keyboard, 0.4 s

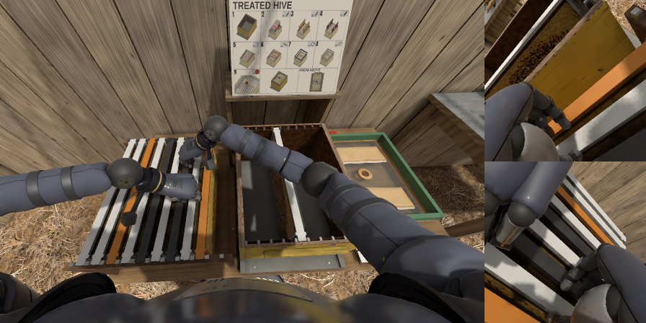R -177 543 372, 0 99 14, -100 0 -5, 16, tips 15 25 124, 15 68 125, 7 43 74, -10 40 66, -22 39 60. L -172 544 233, -1 99 14, -100 0 -5, 16, tips 14 -25 124, 16 -68 125, 6 -43 74, -10 -40 66, -22 -39 60. Base. Head 0 54. Camera 803, 0 81 58, 100 0 0

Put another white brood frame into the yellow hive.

R> f4 w1 x1 L> f3 x1
